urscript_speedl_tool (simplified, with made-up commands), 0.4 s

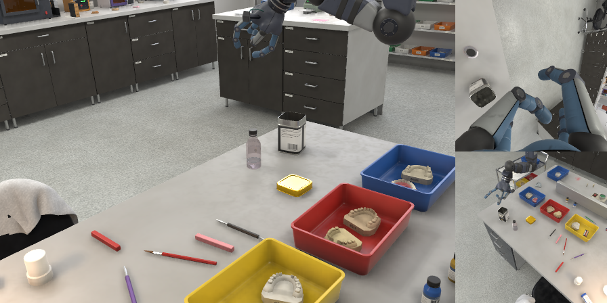R 44 264 1288, -52 78 35, 13 -33 93, 54, tips 0 28 99, 28 0 146, 0 98 141, -28 0 146. Camera 600, -2 41 91, 100 5 0

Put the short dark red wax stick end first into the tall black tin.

speedl(in_tool([0.163, -0.216, -0.009, 0.32, 0.28, -0.85]), a=5)
rq_move(163)
set_thumb([0.000, 0.000, 0.003])
set_index([0.000, 0.000, 0.000])
set_middle([0.000, 0.000, 0.000])
set_ring([0.000, 0.000, 0.000])
